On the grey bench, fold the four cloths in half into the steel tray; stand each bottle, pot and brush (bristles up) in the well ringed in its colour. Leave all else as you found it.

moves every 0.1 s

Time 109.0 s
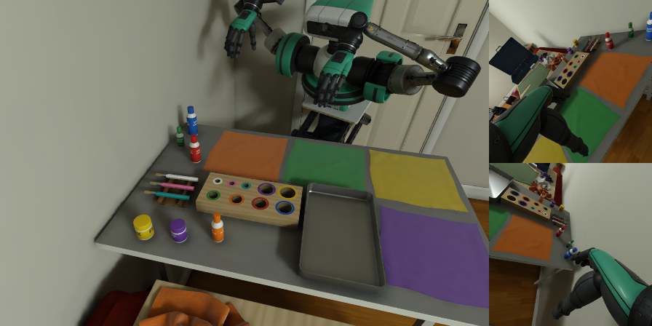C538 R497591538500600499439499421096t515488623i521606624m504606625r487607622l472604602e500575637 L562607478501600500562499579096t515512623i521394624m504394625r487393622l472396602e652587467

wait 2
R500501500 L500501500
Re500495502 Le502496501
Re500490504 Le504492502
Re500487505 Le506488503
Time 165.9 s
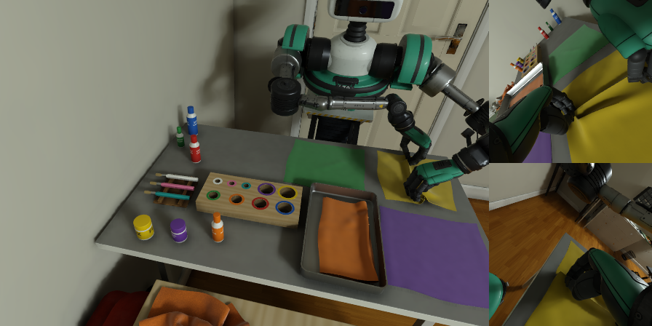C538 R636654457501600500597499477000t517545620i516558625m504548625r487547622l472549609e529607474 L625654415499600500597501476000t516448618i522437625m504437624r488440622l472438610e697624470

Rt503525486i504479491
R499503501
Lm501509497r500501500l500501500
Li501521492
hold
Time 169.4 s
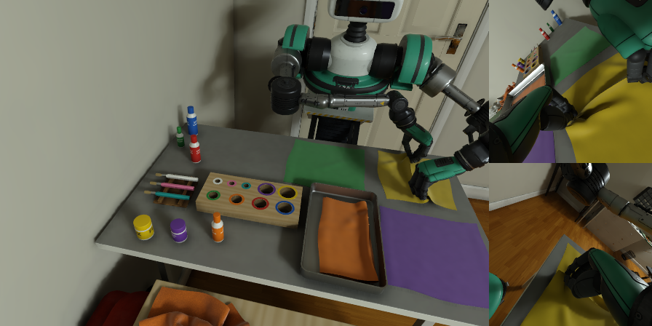C538 R636651456501600500597499477000t519547620i521559626m504546625r487547622l472549609e529606474 L625651415499600500597501476000t513448621i522448626m504447626r487453622l472451610e697624470

R500486500500500501500t498510496m500494497 L500486501t505485493i499518493m501509496
R500486500t498509496i499485494 L500486500t504486493i497514494m501508496
R499487499i500485494m501496497 L500487500t504498499i501506498m501504498r500498500
R499489500e500489499 L500489500500499500500t505500500i503503499r500496500l500497500
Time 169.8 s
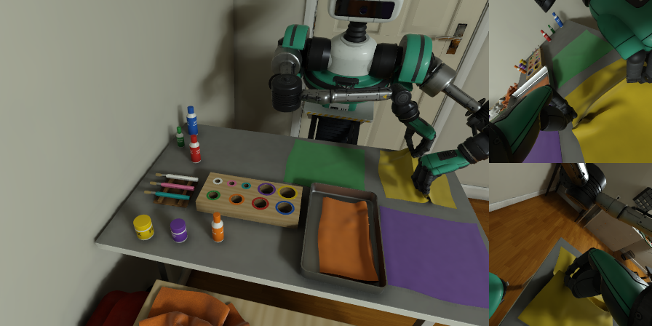C538 R636645456500600500597500477000t519547621i521559626m504545625r487547622l472549609e529604473 L625646415500600500597500476000t512450622i521451625m503447626r488452622l472451610e696622468

R499491500501500500500e500486499 L499491501t504498499i502504499
R500493500i499486495e500486499 L500493501t502502500i500501500m500503499
R500496500e500490499 L500495501t501506501i500499500m500501499
R500498500 Li500499500m500501500
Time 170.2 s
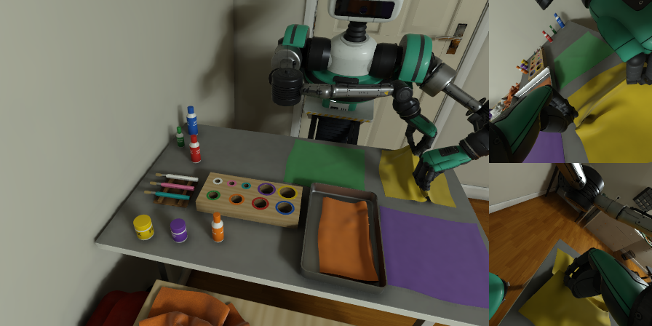C538 R636643456500600500597500477000t519547621i521559626m504545624r487547622l472549609e529599473 L625643415500600500597500477000t512451621i522451625m503448626r487449622l472448610e696621468

L500499500t501504501
L500500500500500499500t501502500i501499500
hold
Lt500503501i501498501m499500500
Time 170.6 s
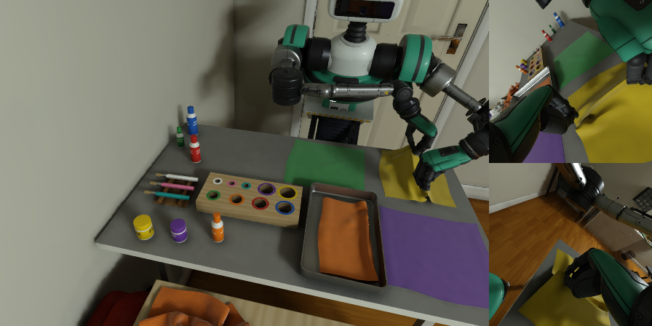C538 R636643456500600500597500477000t519547621i521559626m504545624r487547622l472549609e529598473 L625643415501600500597499477000t512452621i523452625m503449626r487449622l472448610e696621468

Rt498507497i499487495m500497498r500501500l500501501 Lt500504501i501496501m499498500r500498500l500498500
Rt497497500i499495497m500507500r499508501l498508502 Lt499515502i502487503m499489501r499489501l499492501
R500501501t496484503i500506499m500519502r499520502l499517501 L501501501500500501500t499530503i502473504m499474503r499476501l499479501
R501503501t496478504i500510499m500522501r499520500l501517500 L501502501t500534501i502467502m500475501r500474500l499475500
R501504501t497480503i500512500m500516500r501513499l501515499 L502503502t501523500i501480500m501486499r501483499l501483499
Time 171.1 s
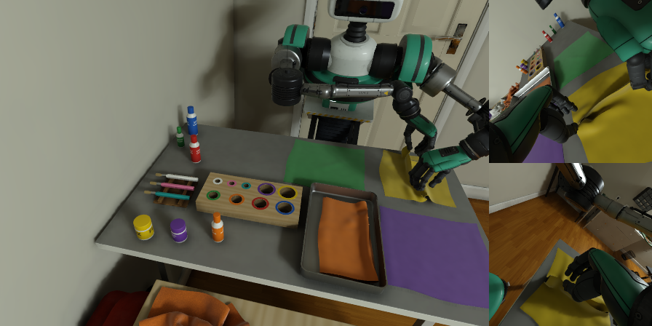C538 R636643456500600500597500477014t516534623i521563625m504561626r486564623l471564610e529598473 L625644415500600500597500477035t512478624i525429629m502426628r487428623l471428611e697621468

R501505501t499490501i500507500m500509500r501506499l501507499 L502504502500501501500t501511500i499491498m501492498r501491499l501490499
R500505501i500502500l501504499 L502505502t501503500i498495498m501496498l501495499
R501506501 L501505501t501500500i498497498l501496499
R501506501499501500500 L501505501
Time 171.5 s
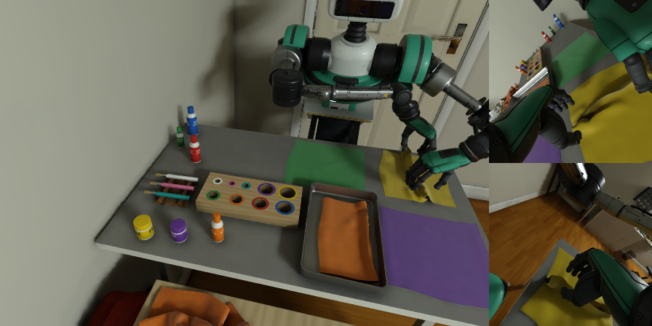C538 R637645457500600500597500477031t515524624i521570625m504570625r487570622l473572609e529599473 L626646416499600500597501476054t513488623i523419626m503419626r488419622l472418609e698622469

R501506501l500501500 L500505501t501499501i499500499m501500500
R500505501 L500505501i499500500
R500505501 L500505500t501499501
R500505500 L500506500t501499501i499500500m500501500
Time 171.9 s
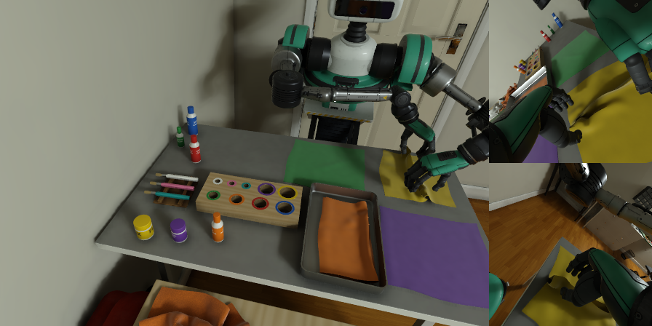C538 R637648457500600500597500476031t515523624i521570625m504570625r487570622l473572609e530600473 L626648416499600500597501476053t514487624i522419626m504419626r488419622l473417609e698622470

R501505500 L500506500
R501505501 L500505501t501500500
R501505501 L500505501
R500505501 L500505501
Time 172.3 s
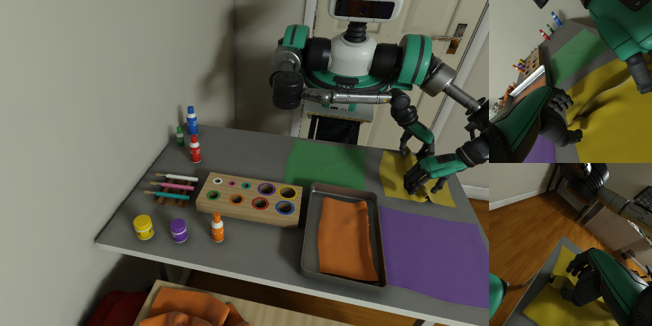C538 R637650457500600500597500476031t515523624i521570625m504570625r487570622l473572609e530601473 L626650416499600500597501476052t515487625i521419626m504420626r488419622l473417609e698623471

R500505500 L500505500
R500504501 L500503500
L500502500
R500501501 L500501501
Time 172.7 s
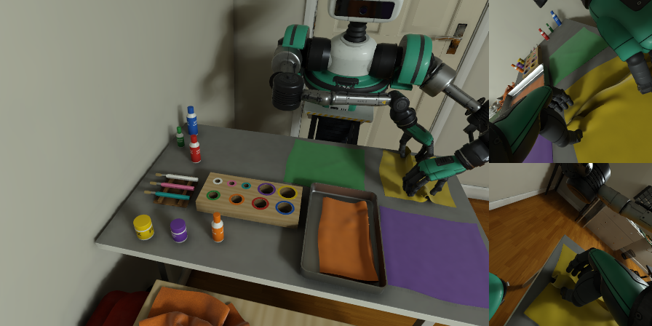C538 R637652457500600500597500476031t515523624i521570625m504570625r487570622l473572609e530602473 L626652416499600500597501476052t515487624i521419626m504420626r488419622l473417609e698623471

R500501500
L500500500
hold
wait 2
R500501500 L500501501
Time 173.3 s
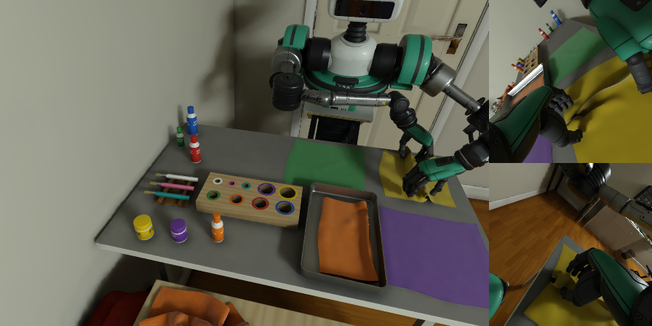C538 R637652457500600500597500476031t515523624i521570625m504570625r487570622l473572609e530603473 L626652416499600500597501476052t515487624i521419626m504420626r488419622l473417609e698623471

R500502500 L500502501
R500502500 L500502500
R500502501 L500502500
R500502501 L500502500
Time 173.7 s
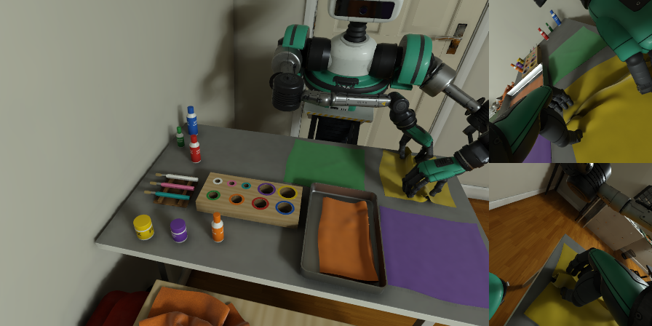C538 R637653457500600499597500476031t515523624i521570625m504570625r487570622l473572609e530603473 L626653416499600500597501476052t515487624i521419626m504420626r488419622l473417609e698623471

R500502501 L500502500
R500502500 L500502500
R500503500 L500503501
R500503500
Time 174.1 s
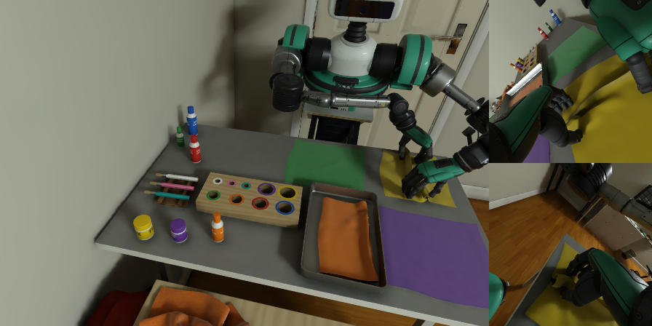C538 R637654457500600500597500476031t515523624i521570625m504570625r487570622l473572609e530603473 L626654416499600500597501476052t515487624i521419626m504420626r488419622l473417609e698624472

L500502500
R500502500
L500502500
hold
Lt500499500
hold
Rt500501500
Rt500495500i500506500m500505499r500505500l500505500 Lt500504500i500495499m501494500r500496500l500496500
R500502500500500501500t500488500i500513500m500512499r500511500l500510500 Lt500511500i500488499m501487500r500490500l500491499
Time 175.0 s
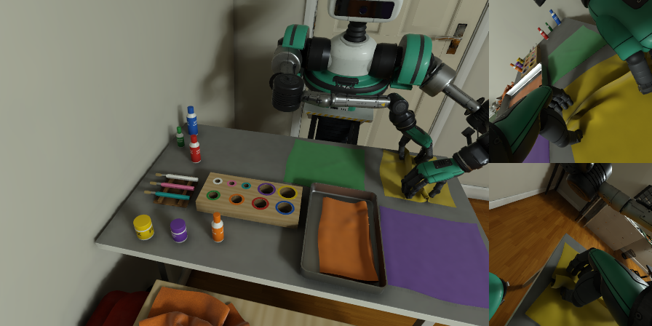C538 R637654457500600499597500476035t515522624i521572625m504573625r487573622l473575609e530603473 L626655416499600500597501476055t515488624i521417625m504418625r488417622l473414609e698624472

R500501500t501480500i500520500m500518500r500513500l500515500 Lt500519500i500481499m501479500r500485500l500488497
R500501500t501474499i500527499m500517500r500515500l500516499 Lt501527498i500483500m500473498r500483499l500487495
Rt500477499i500531497m500518500r500518500l500515496 Lt501528493i500487499m500471496r500488499l499488494
R501502500t500485499i500527495m500521500r500518499l500513495 Lt501519493m500476496r500491500
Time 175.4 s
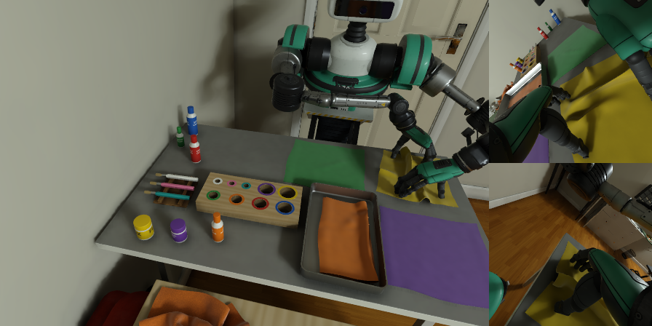C538 R637654457500600499597500476089t515493624i521604624m504591624r487594622l472596607e530603473 L626655416499600500597501476096t516518621i521396624m505386623r487398622l472398603e698624472

Ri500514496m500523499l500509496 Lt500504498r500494500
Rt500498500i500498501m501522498r500508500l500505497 L500500500t499493503m499506502
Ri500492503m501517497 L500501500t499491504i500499500m499513504
Ri500493503m501509499 Lm500512503
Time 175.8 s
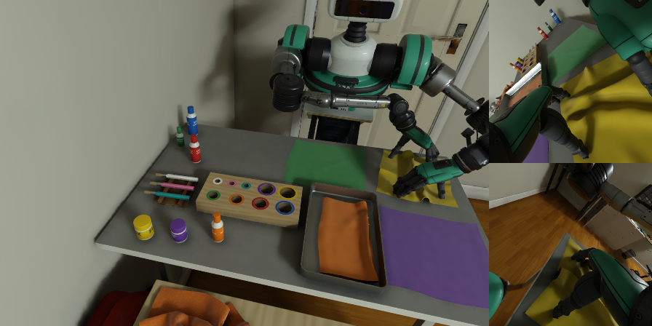C538 R637654457500600499597500476096t515489623i521607623m505615623r487605622l473600605e530603473 L626655416498600500597502476096t515514622i521394624m504387624r487393622l471396602e698624472

R500500500m500503500 L500502500t500497501m500508502
R499501500i500497501m499491502 Lm500508502
Rm499489502 L501502500m500508502
R500502500i500497501m500490502 Lm500509502
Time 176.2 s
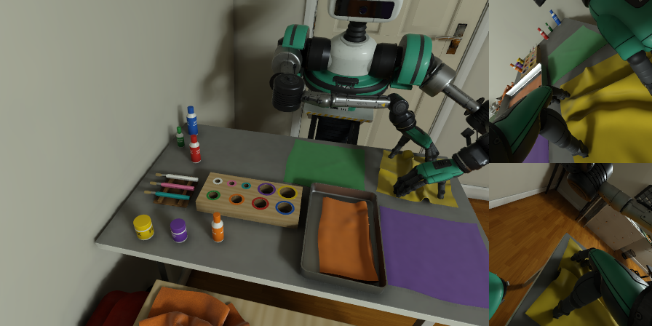C538 R637654457500600499597500476096t515489623i521605624m504611624r487605622l473600605e530604473 L625655416498600500597502476096t515513622i521394624m504389624r487393622l471396602e698624472

Rm500491502 Lt501498501m500509502
Rt500501500m500490502 Lt501497501m500510502
Ri501498501m500490502 Lm500511502
Rm500489501
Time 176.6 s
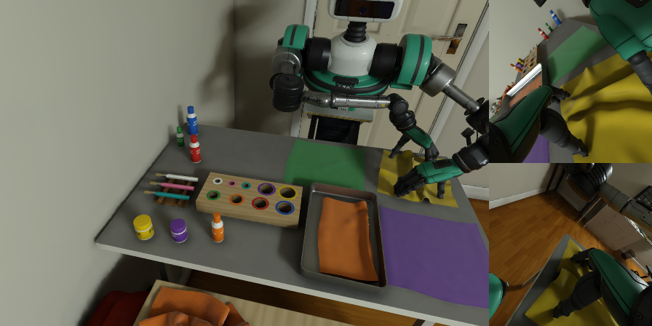C538 R638654457500600499597499476096t515490623i521604625m504609625r487605622l473600605e530604473 L625655416498600500597502476096t515513623i521394624m504391625r487393622l471396602e698624472

Ri501498500m500489501 Lm500511502
Rm500489501
Rm500491502 Lt501497501m500511502
Ri500498501m500491502 L502502500
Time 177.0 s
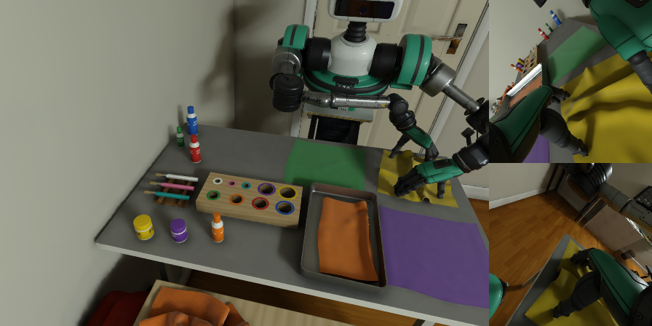C538 R638654457500600499597499476096t515490623i522602625m504605624r487605622l473600605e530604473 L625655416498600500597502476096t515512623i521394624m504392625r487393622l471396602e698624472

Ri500496501 Lt501496501m500511502
Ri500500501
hold
Ri500502499
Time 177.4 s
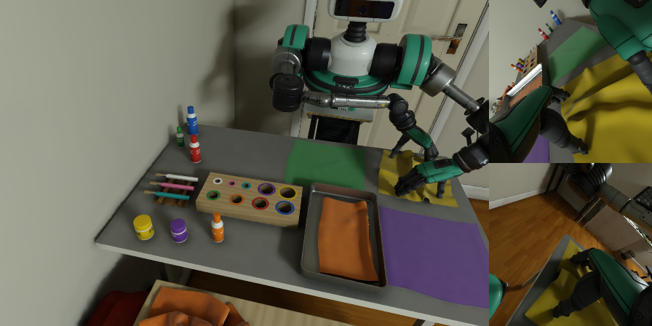C538 R638654457501600499597499476096t515490623i521601626m504604625r487605622l473600605e530604473 L625655416498600500597502476096t516510623i521394624m504394626r487393622l471396602e698624472

L501502499t500498500
R499503499501500502500i499502499
hold
R498503500i500501500 Lm500508501
R498503500 Lt499502500m500507501
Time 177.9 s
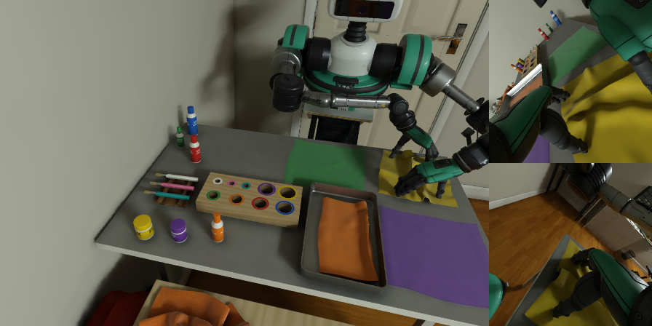C538 R638654457501600499597499477096t515490623i521604624m504604625r487605622l473600605e530604473 L625655416498600500597502476096t516509623i521394624m504395626r487393622l471396602e698624472

Lt499503500
Lt499504499
Rm501492501 Lm500506500
R499502500t500509501i500492501m500497501r500496500l499495503 L502501500t500490502i500505502m500501500r500505500l501509505
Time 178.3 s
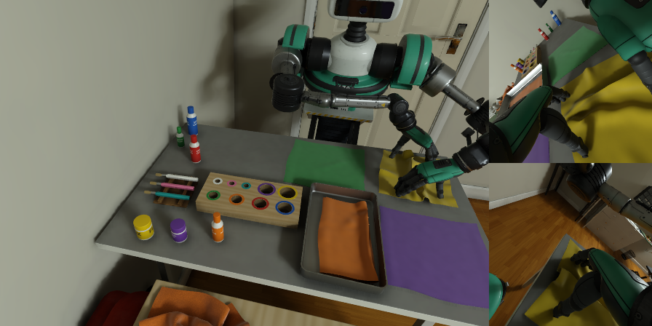C538 R638654457501600499597499477096t515490623i521604625m504604625r487605622l473600604e530604473 L625655416498600500597502476096t515513623i521394624m504395626r487393622l471396602e698624472

R499500500m500499500r500490500 L502499500t500487502i500511501m500499500r500511500
R499497500i500493500r500490500 L501496500t500493501i500511501r500511500l501506504
R500493499t500501500i500499500r500496499l501500500 L500492500500499498500i500504500r500505500l500503501
R501490499t500509501i500496501m500496501r500498500l501500500 L499489500i500502500r500503500
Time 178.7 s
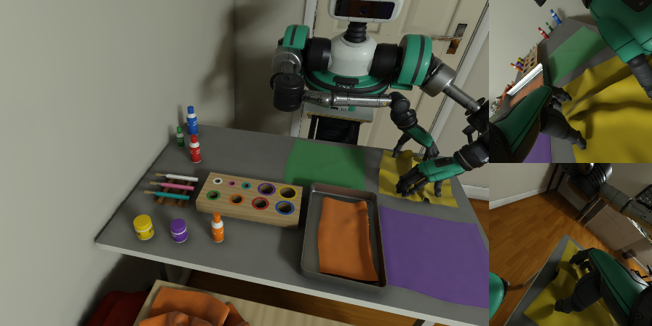C538 R637652457499600500597501476086t515499624i521596625m504603625r487595622l472596607e531603473 L626653416500600500597500477088t515502626i521405626m504394626r488404622l473407608e698624471

R501489500t500518501i500492501m500494501r500498500l500499500 L499489500t500501499
R501490500501499500500t499500500i500498500m500498500r500499500 L500490500500500499500t500499499
R501493500t500494499m500496499 L500492500m500501500r500499500l499495498
R500496500m500497499l500501500 L500495500t500489501i500505500m500504500r500499500l499496498
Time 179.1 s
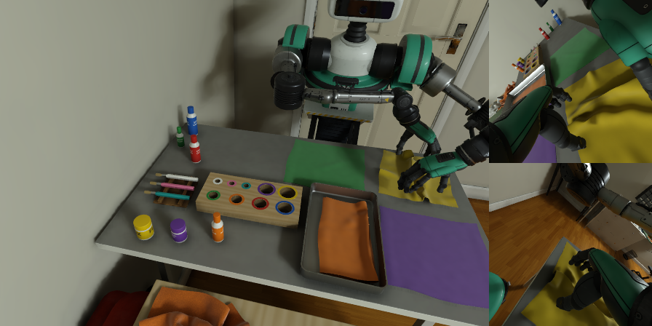C538 R638649457499600501597501477078t515503625i521592626m504598625r487594622l472594607e531602473 L626649416501600500597499477085t515501624i521407626m504395626r488405622l473407608e698623470

R500498500m500495500 Lt500498500i500500499m500504500r500501500
Rm500496500 Li500499500m500509500r500501500
Lt500499500i500499500m500501500
Lt500489500i500505501m500501500
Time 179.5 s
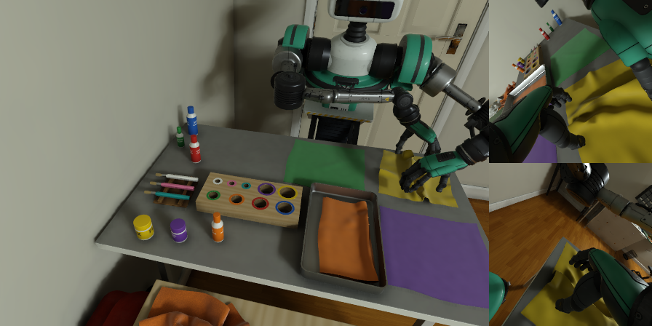C538 R638648457499600501597501477077t515501624i521593626m504593625r487594622l472595607e531601473 L626649416501600500597499477078t515497625i521408626m504401626r488406622l473408608e698622470

Rt500506500i500495500m500495500r500494500l500495502 L499500500t500496500i500506500m500503500r500505500l500507501
R499499501t500511500i500490500m500490500r500489500l500490502 L498500501t500494500i500510500m500510500r500511500l500512501
R497499502t500512500i500489500m500488500r500488500l500489502 L496499502t500491500i500510500m500511500r500512500l499511500
R495499502t500511500i500489500m500488500r500488500l500489500 L494499502i500511500m500512500r500512500
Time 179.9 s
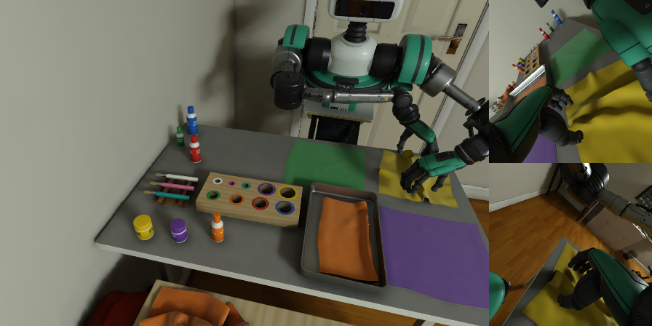C538 R637648457499600501597501477056t515512624i521582626m504582625r487583622l472584609e531601473 L625649417501600500597499477056t515487625i521420626m504411626r488418622l473421610e697623470

R494499503t500511500i500489500m500488500r500488500l500489500 L492499502t500491500i500512500m500512500r500512500l499507499
R493498503t500510500i500488500m500488500r500488500l500489500 L490499503t500491500i500513500m500512500r500512500l500511500
R492498503t500509500i500487500m500488500r500488500l500488500 L489499504t500491500i500513500m500512500r500512500l500512500
R492498503t500509500i500488500m500489500r500489500l500490500 L489499504t500489500i500507500m500513500r500511500l500505500
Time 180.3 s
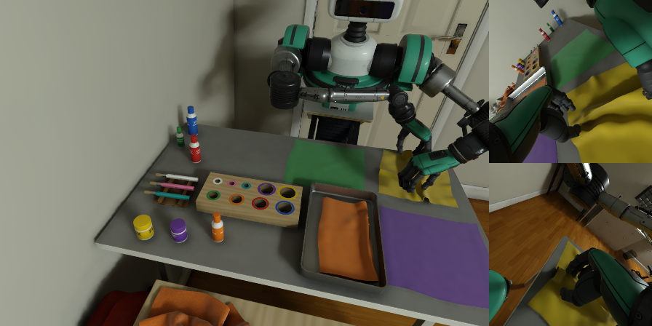C538 R634648459499600501597501477029t515524624i521567626m504567625r487567622l472569609e528601473 L621648418501600500597499477030t515476625i521435626m504426626r488433622l472433609e696624469

R492498503t500510500i500493500m500495500r500495500l500495500 L489498503t500495499i500505499m500513499r500505500l500504500
R492498503t500504500i500496500m500496500r500497500l500497500 L489498503t500495499m500506499r500503500
R492498504t500504500 L489498503t500496500m500506500
R492499503499501500500t500504499i500495499m500498500r500493500l500493500 L489499503t500496499i500502500m500499500
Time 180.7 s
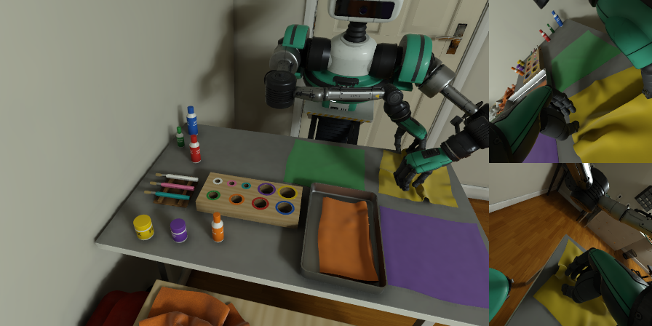C538 R631647460499600500597501477016t515531625i521561626m504562625r487563622l472564609e524601474 L616648419501600500597499477016t515469624i521439625m504437625r488437622l472436609e694625467

R492499504t500502500i500500499r500499500l500499500 L489499503t499500500i500500501m500501500
R492499504i500501500 L489499504t500497499i500501500m500501500
R492499503 L489499504t501490497i500504498m500504499
R493500503 L489499504t500499500i500501499m499500500
